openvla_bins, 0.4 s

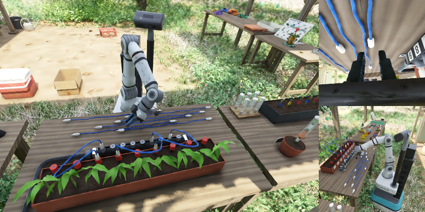R -176 94 910, -69 66 29, 27 60 -75, 23. Base. Camera 726, 6 -77 -64

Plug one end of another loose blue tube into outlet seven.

126 137 136 131 119 132 53 128 128 128
